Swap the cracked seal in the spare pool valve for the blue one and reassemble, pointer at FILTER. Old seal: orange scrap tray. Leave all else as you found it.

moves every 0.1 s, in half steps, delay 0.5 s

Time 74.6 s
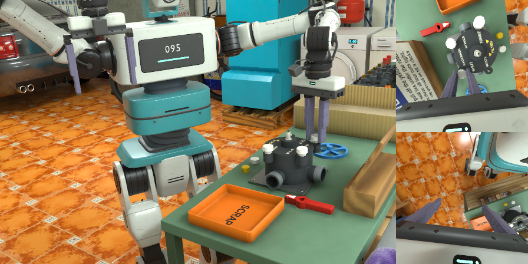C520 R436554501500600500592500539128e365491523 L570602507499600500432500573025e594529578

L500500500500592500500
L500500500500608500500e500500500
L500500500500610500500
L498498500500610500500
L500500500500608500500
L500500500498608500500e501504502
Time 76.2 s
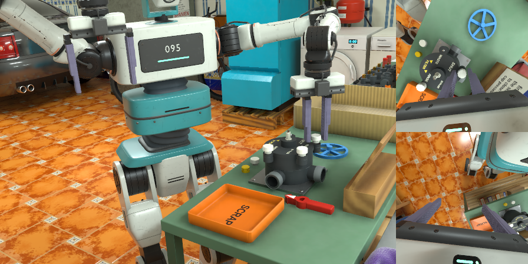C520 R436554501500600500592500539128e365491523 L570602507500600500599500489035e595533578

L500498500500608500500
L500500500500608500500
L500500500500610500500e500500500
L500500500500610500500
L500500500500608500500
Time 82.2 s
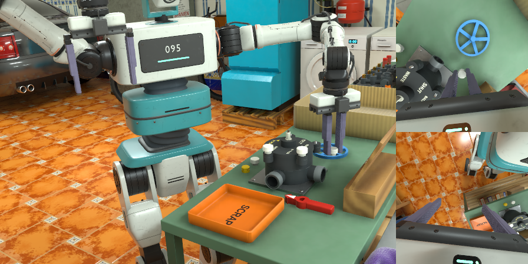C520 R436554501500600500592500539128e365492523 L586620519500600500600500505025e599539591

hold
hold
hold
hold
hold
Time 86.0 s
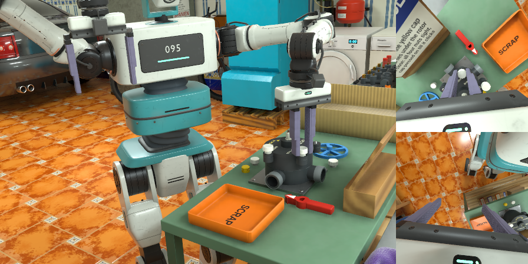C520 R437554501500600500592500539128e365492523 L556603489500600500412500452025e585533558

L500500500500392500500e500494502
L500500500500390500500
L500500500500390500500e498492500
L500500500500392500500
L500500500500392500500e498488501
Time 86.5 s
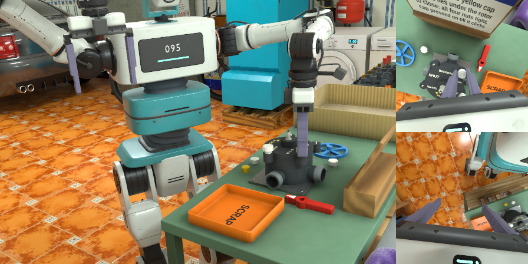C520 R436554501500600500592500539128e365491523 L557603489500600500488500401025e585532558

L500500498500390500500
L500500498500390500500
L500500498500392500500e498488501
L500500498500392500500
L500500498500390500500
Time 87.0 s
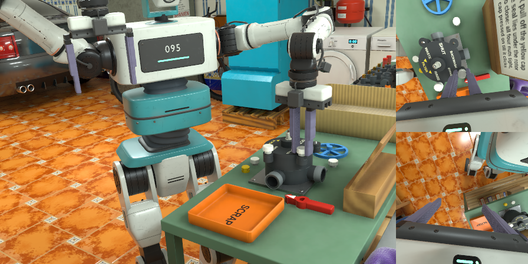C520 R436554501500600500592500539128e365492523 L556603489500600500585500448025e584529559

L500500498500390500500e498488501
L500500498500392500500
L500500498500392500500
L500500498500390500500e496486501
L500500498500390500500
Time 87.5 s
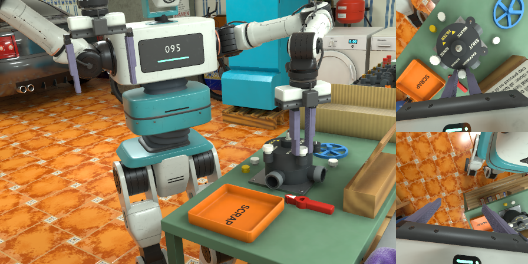C520 R436554501500600500592500539128e365492523 L556603489500600500592500538025e584527559

L500500498500390500500
L500500500500392500500e496486501
L500500500500400500510
L500500500500438500500
L500500500500478500500
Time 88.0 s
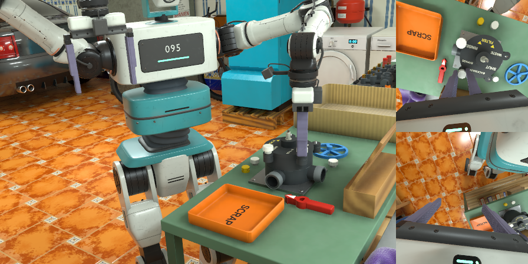C520 R436554501500600500592500539128e365491523 L556603489500600500503500600025e583524558

hold
hold
hold
hold
hold
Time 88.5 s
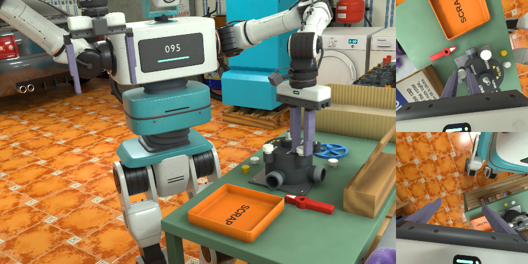C520 R437554501500600500592500539128e365491523 L556603489500600500438500579025e582522558

L502500500500546500500
L502500500500592500500e504508501
L500500500500606500500
L498500500500608500500
L500502500500608500500e504510501
L500502500500608500500
L500500500500608500500
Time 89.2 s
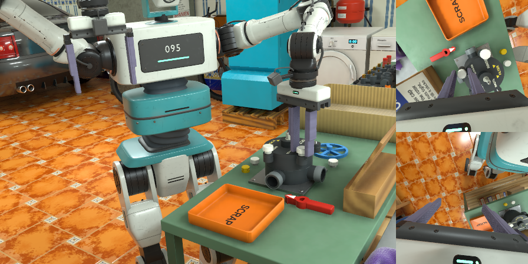C520 R436554501500600500592500539128e365491523 L557602489500600500459500591035e583523559

L500500500500606500500e502508500
L500500500500606500500
L500500500500608498500
L500500500500608498500e502508500
L500500500500608500500
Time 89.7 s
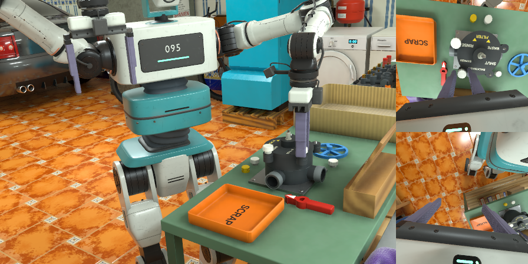C520 R437554501500600500592500539128e365491523 L556603489500600500548500588035e583525559

L500500500500608500500e502506500
L500500500500608500500
L500500500500608500500
L500500500500606500500e502506500
L500500500500606500500
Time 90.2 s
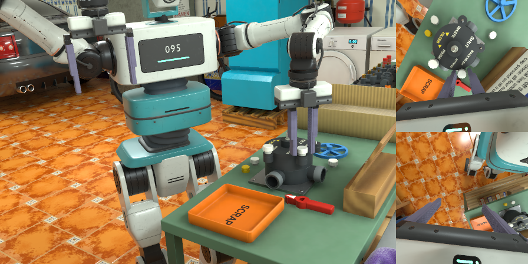C520 R437554501500600500592500539128e365492523 L556603489500600500600500493035e584529559

L500500500498608500500
L500500500498608500500e502506500
L500500500500608500500
L500500500500608500500e499500498
L500500500500608500500
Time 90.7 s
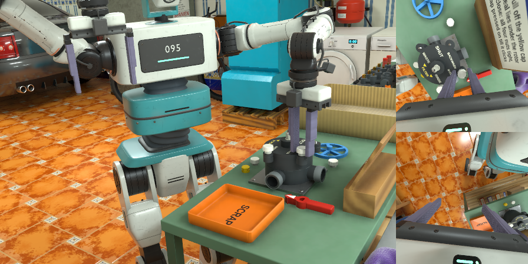C520 R437554501500600500592500539128e365491523 L556603489500600500546500411035e585531558

L500500500500608500500
L500500500500608500500
L500500500498606500500e501500502
L502500500498600500465
L500500500500566500500
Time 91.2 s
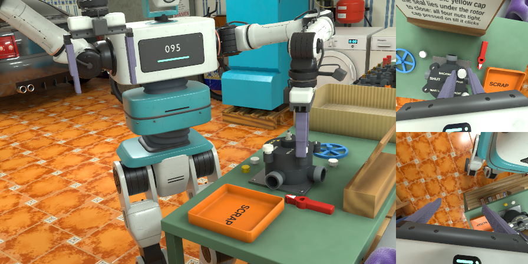C520 R436554501500600500592500539128e365491523 L557603489500600500447500415035e585532559

L500500500500526500500
L500500500500504500500
L500500500500488500500
L500500500500448500500
L500500500500410500500e499496498
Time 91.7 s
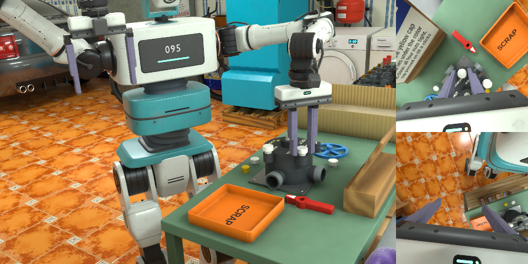C520 R436554501500600500592500539128e365492523 L556602489500600500400500496035e585534559

L500500500500394500500
L500500500500392500500e498490500
L500500500500390500500
L500500500500390500500
L500500500500392500500e498492500
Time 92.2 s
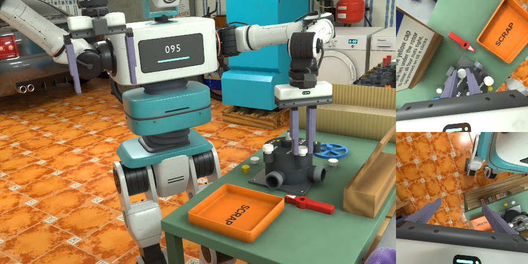C520 R437554501500600500592500539128e365491523 L556602489500600500403500475025e585534559

L500500500500392500500
L500500500500390500500e498490500
L500500500500390502500
L500500500500392502500
L500500500500392500500e496488499
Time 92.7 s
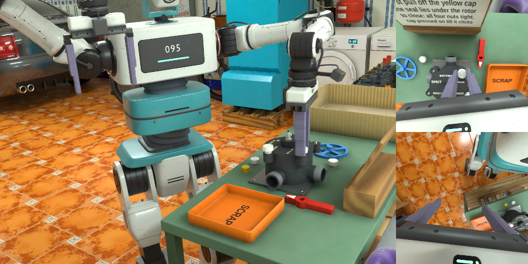C520 R437554501500600500592500539128e365492523 L556602489500600500473500404025e585532559

L500500500500390500500
L500500500500390500500
L500500500500392502500e498492500
L500500500500392502500
L500500500500390502500
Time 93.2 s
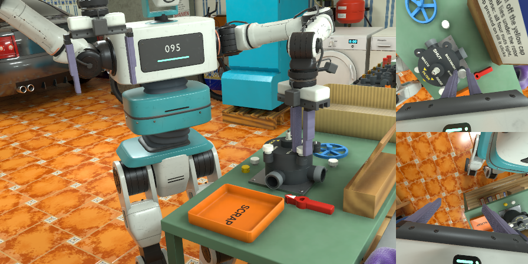C520 R436554501500600500592500539128e365491523 L556602489500600500570500428025e584530559

L500500500500390502500e498486501
L500500500500392502500
L500500500500392502500
L500500500500390502500
L500500500500390500500e498490501
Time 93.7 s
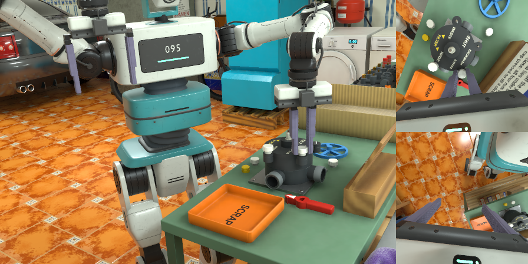C520 R436554501500600500592500539128e365492523 L556602489500600500597500524025e584528559

L500500500498390500500
L500500500498392500500e497484503
L500500500498392500500
L500500500498398500510
L500500500498438500500e498490501
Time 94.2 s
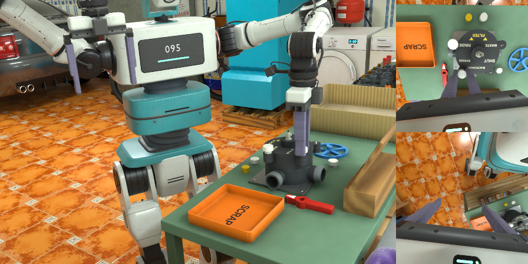C520 R437554501500600500592500539128e365491523 L556602489500600501528499596025e583525558

L500500500498480500500
hold
L502500499500500500500
hold
hold
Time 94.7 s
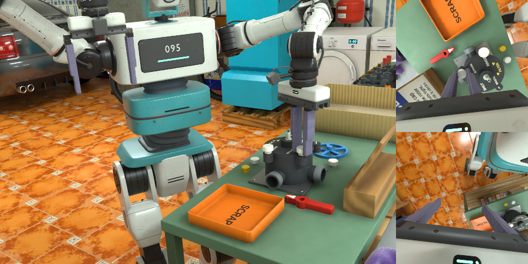C520 R437554501500600500592500539128e365491523 L556602489500600500436499577025e582522558

hold
L500500500498546500500
L500500500500592500500
L500500502500608500500e504510501
L500500500500608500500
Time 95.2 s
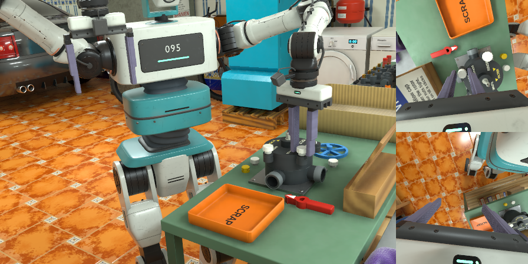C520 R437554501500600500592500539128e365491523 L557602489500600500433500574035e582522558

L500498500500608500500
L500500500500610500500e502508499
L500502500500610500500
L500500500500608498500
L500500500500608500500e502508500
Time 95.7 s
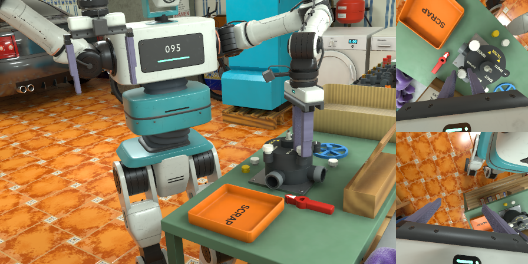C520 R436554501500600500592500539128e365492523 L556602489500600500503500600035e583524559

L500502500500608500500
L500500500500608500500
L500500500500610500500e502508500
L500500500500610500500
L500500500500608500500
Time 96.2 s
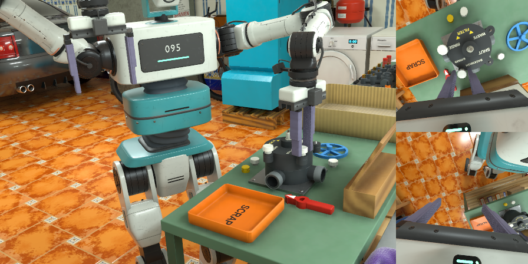C520 R436554501500600500592500539128e365491523 L556602489500600500588500547035e584527559

L500500500500608500500e502506500
L500500500498608500500
L500500500498608500500
L500502500500608498500e500504500
L500500500500608498500
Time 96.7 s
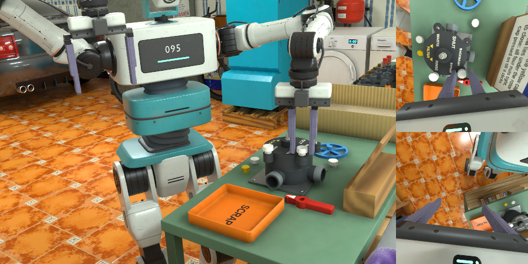C520 R436554501500600500592500539128e365492523 L556602489499600500585501448035e585530559

L500498500500610500500
L500500500500610500500e502506500
L500502500500608500500
L500500500500608500500e500502500
L500500500500602500465
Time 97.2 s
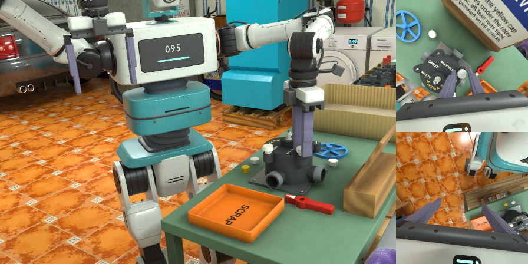C520 R436554501500600500592500539128e365492523 L556602489500600500498500400035e585532558

L500498500500566500500
L500500500500526500500
L500500498500504500500
L500500498500488500500
L500500498500448500500
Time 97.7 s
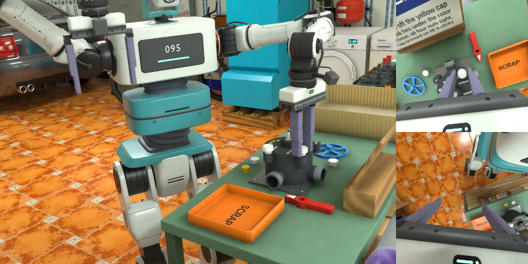C520 R436554501500600500592500539128e365492523 L556602489500600500414500450035e585533558

L500500498500410500500e500490502
L500500498500394500500
L500500498500390500500
L500500500500390500500e500492502
L502500500500390500500
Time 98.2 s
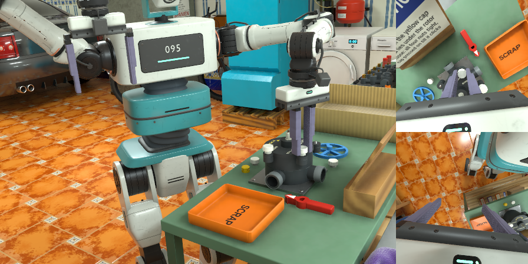C520 R436554501500600500592500539128e365492523 L556602489500600500417500445025e585534558

L502500500500390500500
L502500500500390500500e500492502
L502500500500390500500
L502500500500392500500e498486501
L502500500500392500500
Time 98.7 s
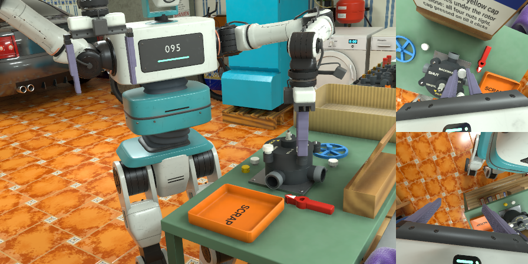C520 R436554501500600500592500539128e365491523 L556602489500600500494500400025e585532558

L500500500500390500500
L500500500500390500500
L500500500500392500500e498488501
L500500500500392500500
L500500500500390500500
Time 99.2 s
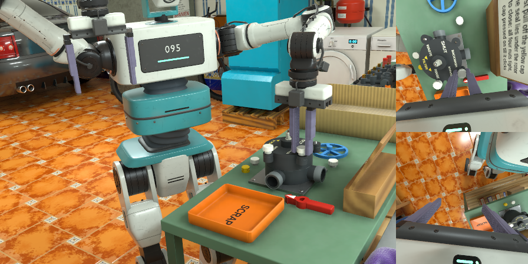C520 R436554501500600500592500539128e365492523 L556602489500600500589500454025e584529559

L500500500500390500500e498488501
L500500500500392500500
L500500500500392500500
L500500500500390500500e496486501
L500500500500390500500
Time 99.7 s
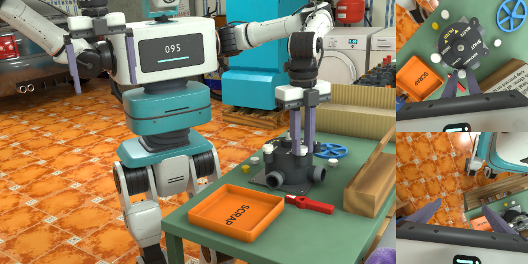C520 R437554501500600500592500539128e365492523 L556602489500600500584500554025e584527559

L500500500500392500500
L500500500500392500500e496486501
L500500500500398500510
L500500500500436500500
hold
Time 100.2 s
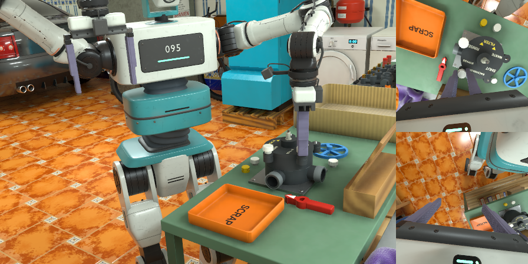C520 R436554501500600500592500539128e365491523 L557602489500600500496500600025e583524559

hold
hold
hold
hold
hold
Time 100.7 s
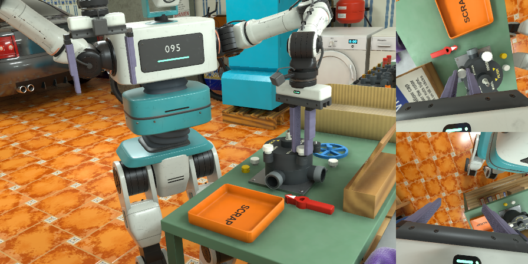C520 R437554501500600500592500539128e365491523 L557602489500600500432500574026e582522558

L500500500500544500500
L500500500500588500500e503506503
L500500500500604500500
L498500500500604500500
L500500500500604500500e502508499
L500500500500606500500
L500500500500606500500
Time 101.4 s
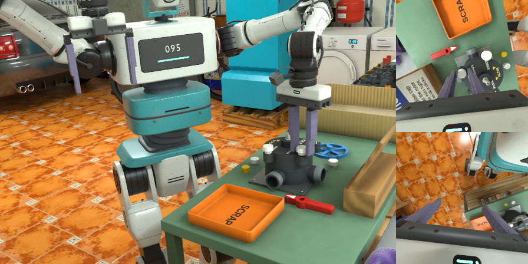C520 R436554501500600500592500539128e365492523 L557602489500600500452500588035e582523559

L500502500500604500500
L500500500500604500500e502506500
L500500500500604500500
L500498500500604498500
L502500500500604498500e500506498
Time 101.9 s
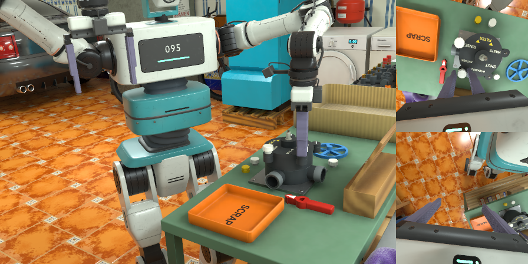C520 R436554501500600500592500539128e365491523 L556602489500600500548500588035e584526559

L500500500500606500500
L498500500500606500500
L500502500500604500500e500508498
L500500500500604500500
L500500500500604500500e501502502
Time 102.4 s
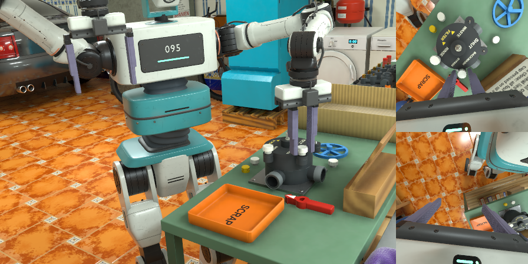C520 R436554501500600500592500539128e365491523 L557602489500600500600500507035e584528559

L500500500500604500500
L500500500498604500500
L500500500498606500500
L502500500500606498500e500502500
L500500500500604498500
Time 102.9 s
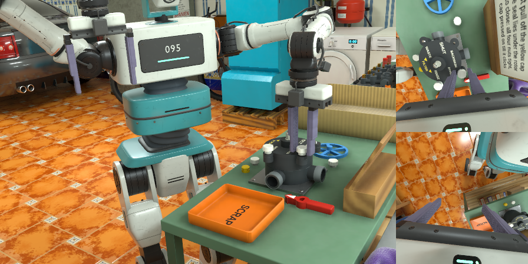C520 R436554501500600500592500539128e365492523 L556602489500600500559500419035e585531559

L498500500500604500500
L500502500500604500500e501502502
L502500499500604500500
L500498500500598500465
L500500500500564500500
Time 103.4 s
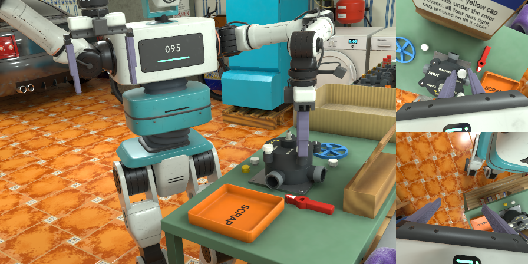C520 R437554501500600500592500539128e365492523 L557602489500600500473500404035e585532559

L500500500500526500500
L500500500500504500500
L500500500500488500500
L500500500500450500500e500496500
L500500500500414500500
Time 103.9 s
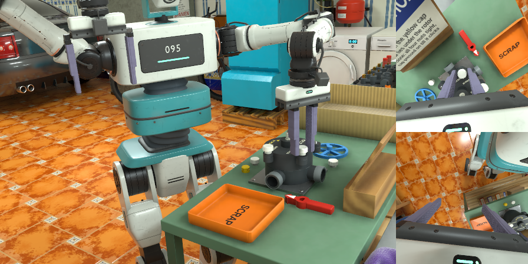C520 R436554501500600500592500539128e365492523 L556602489500600500403500474035e585534558

L500500500500398500500e500492502
L500500500500396500500
L500500500500396500500e500492502
L500500500500394500500
L500500500500394500500e500492502
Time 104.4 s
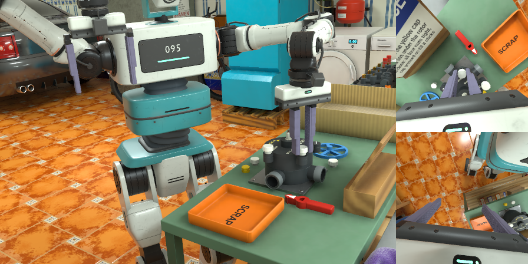C520 R436554501500600500592500539128e365491523 L556602489500600500411500455025e585534558

L500500500500396502500
L500500500500396500500e500494502
L500500500500396500500
L500500500500396500500e498488501
L500500500500394500500
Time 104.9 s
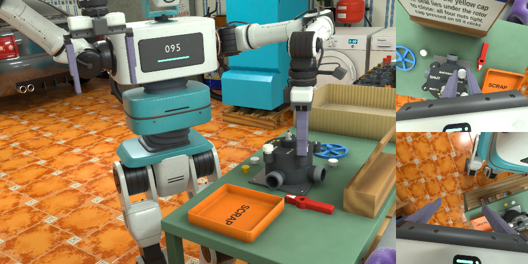C520 R437554501500600500592500539128e365491523 L557602489500600500490500401025e585532559

L500500500500394500500
L500500498500396500500e498492500
L500500498500396500500
L500500498498394500500
L500500498500394500500e498488501
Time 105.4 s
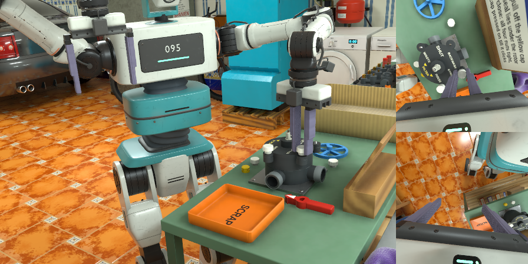C520 R436554501500600500592500539128e365492523 L557602489500600500578500437025e584530559

L500500498500396500500
L500500498500396500500
L500500498500396500500e496486501
L500500498500396500500
L502500499500394500500
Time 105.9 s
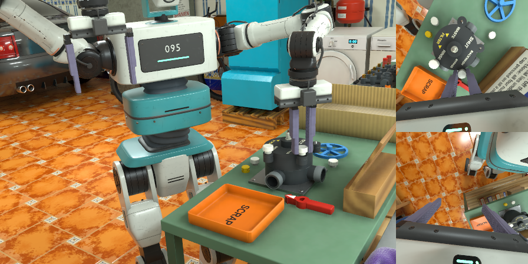C520 R436554501500600500592500539128e365491523 L556602489500600500595500533025e584527559

L502500500500394500500
L502500500500396500500e496486501
L502500500500396500500
L502500500500402500510
L502500500500440500500
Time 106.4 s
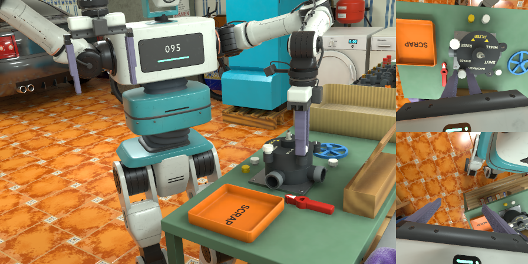C520 R436554501500600500592500539128e365491523 L556602489500600500524500597025e583525559

L502500500500480500500
hold
hold
L498500500
hold
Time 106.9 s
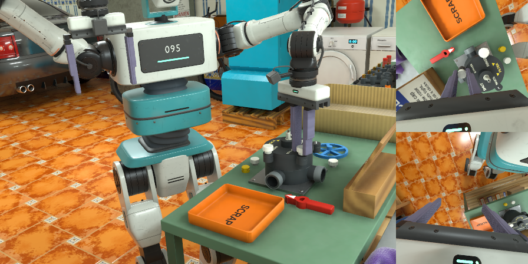C520 R436554501500600500592500539128e365492523 L556602489500600500436500577025e582522559

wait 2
L500500500500544500500e500498500
L500500500500590500500
L500500500500604500500
L500502500500604500500e504510501
L500500500500604500500
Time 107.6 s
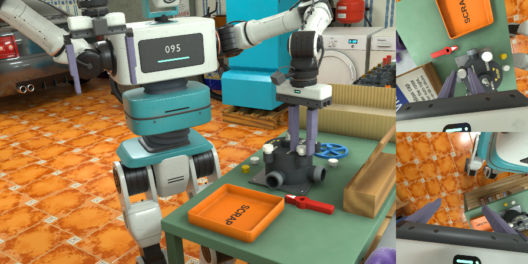C520 R437554501500600500592500539128e365492523 L557602489500600500433500574035e582522559

L500500500500604500500
L500500500500604500500e502512499
L502500500500604498500
L500500500498604500500e502506500
L500500500500604500500
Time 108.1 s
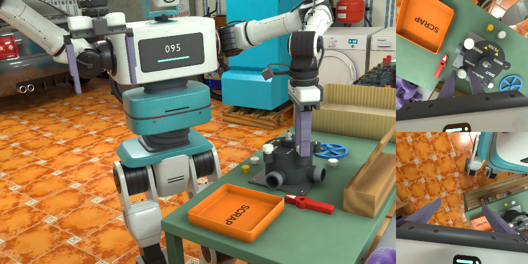C520 R437554501500600500592500539128e365491523 L556602489500600500510500599035e583524559

L500500500500606500500
L500502500500606500500e500504498
L500500500500604500500
L498498500500604500500
L500500500500604500500
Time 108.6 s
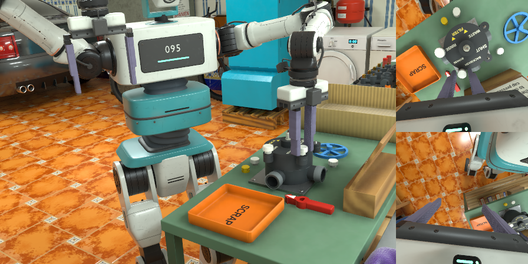C520 R437554501500600500592500539128e365492523 L557602489500600500593500536035e584528559

L502500500499604498500e502506500
L500502500498604500500
L498500500500606500500e500502500
L500500500500604500500
L500498500500604500500
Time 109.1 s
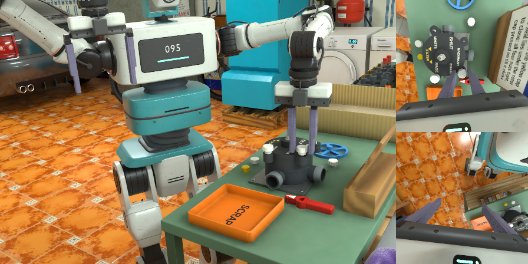C520 R436554501500600500592500539128e365491523 L556602489499600500580501440035e585530559

L502500500500604500500
L502500500500604500500e501500502
L500502500500606500500
L498500500498598500465
L500502500498562500500
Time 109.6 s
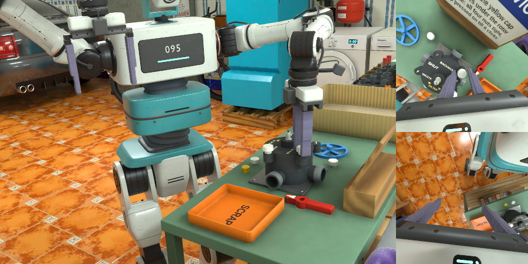C520 R436554501500600500592500539128e365492523 L556602489499600500503500400035e585531559

L500500500500526500500
L500500500500504500500
L500500500500488500500
L500500500500450500500e498490500
L500500500500414500500
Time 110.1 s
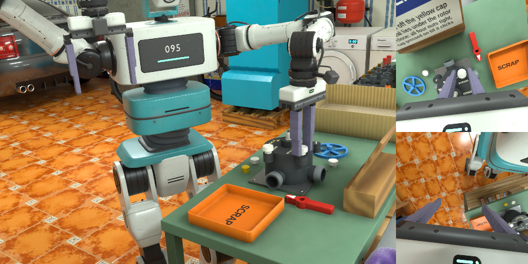C520 R436554501500600500592500539128e365491523 L556602489500600500419500441035e585534559

L500500500500398500500
L500500500500396500500
L500500500500396500500e498490500
L500500500500396500500
L500500500500396500500
